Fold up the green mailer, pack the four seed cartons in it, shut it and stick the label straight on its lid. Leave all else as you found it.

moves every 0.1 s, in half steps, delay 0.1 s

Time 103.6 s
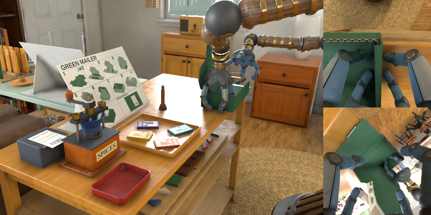C521 R604612659461554426475416452123t500448679i583500677m500590679r419499679e727569670 L564628585501600502530502405048t500535679i533502678m499467678r466500678e546523487

Li504494504m504495504
Li504494504
L499502498500500500500i504494504
hold
Li504495502m503496502
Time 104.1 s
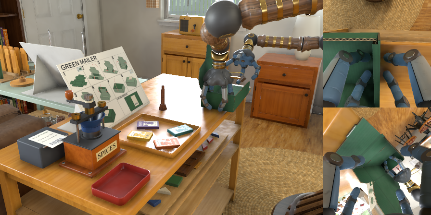C521 R604613659461555426475416452123t500448679i583500677m500590679r419499679e727569670 L564628585502600503530502405050t500535679i535499680m501465680r466500678e546523486

Li503497501
Lm501496501
L503510496m501497501
R500502500 L502520495496500502500i503498500
R498502501 L501526493495500503500
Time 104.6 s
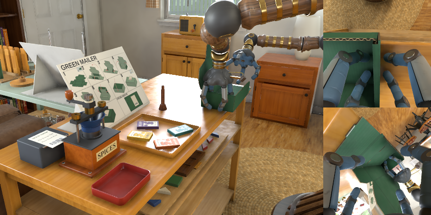C521 R604612659461555426475416451123t500448679i583500677m500590679r419499679e727569670 L564628585501600502530502404051t500535679i535499680m501465680r466500678e546523487

L501526493m501497501
Li503498501
hold
Li503499502m501497502
hold
hold
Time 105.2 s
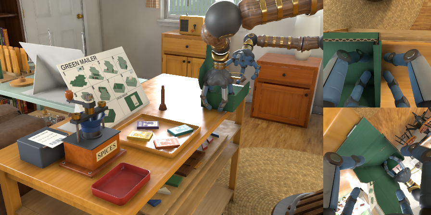C521 R604612659461555426475416451123t500448679i583500677m500590679r419499679e727569670 L564628586501600503529502404051t500535679i535499678m501465678r466500678e546523487

Lm500498502
R498502496 Li502499503
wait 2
Li503500503m501498503
Lt500499500i502500502m501498502
L502518490t500494500i495501501m500505501r506500500
L507510486t500488500i489501500m500511500r511500500
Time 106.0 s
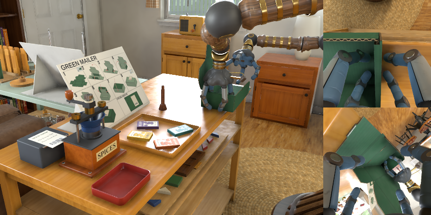C521 R604613659461555426475416451123t500448679i583500677m500590679r419499679e727569670 L564628586501600502530502404049t500533679i534499679m500465679r466500678e546523487

L510502484t500488500i488501500m500512500r511500500
L512496483t500488500i487501500m501513499r512500500
L508494489t500495500i495501500m501512500r505500500
L505494496t500495500i494500500m500505500r505500500
Li500500499m500505500r504500500
